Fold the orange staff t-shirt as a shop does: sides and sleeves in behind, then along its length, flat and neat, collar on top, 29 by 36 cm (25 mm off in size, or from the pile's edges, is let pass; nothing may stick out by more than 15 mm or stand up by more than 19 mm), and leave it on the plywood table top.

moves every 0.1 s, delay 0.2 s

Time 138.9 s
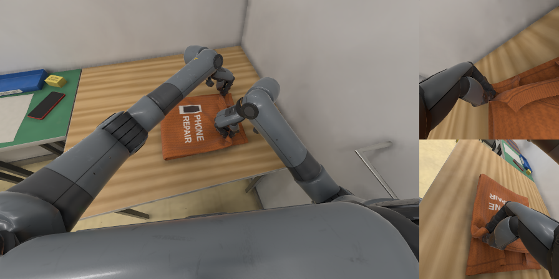C560 R519630332514599498403514518000t516532623i524548624m506548625r487547621e585613266 L518630389505600502411506455000t514458622i523455623m506448625r487453621e451581302

R501501500499501499500t501488500i502521501m500521500r498522500 L500502500500500499500t502522502i502476502m500485500r498479500
Rt501485501i502519500m500519499r499516499 Lt502524502i502477501m500486499
R500501500500501500500t500490500i501512499m500512499r499510498 L500502499501500499500t501513501i501486499m500489500r499493499
R500502500500501500500t500497500i500505500m500504500 L501501499
R500502500500501499500i500501500r500504500 L500501500501500499500i500499500r500499500
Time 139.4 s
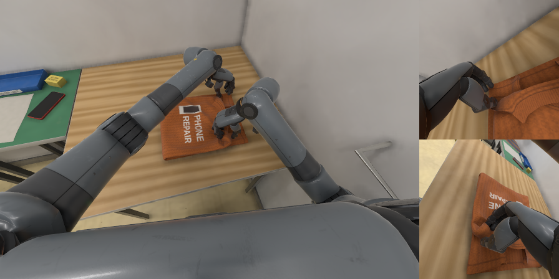C560 R519630332514599497403515520032t517522624i526570625m506571624r485572621e584613266 L518631389507600503411507455030t516478624i526431625m506432624r485429621e451581302

R501501500m500499500r500501500 L500501500
R501501500m500499500r500500501 L500502500500500499500t500500499
R500501500500501500500r500499501 L500502500500500498500
R500501500r500499501
Rm500499500r500498500
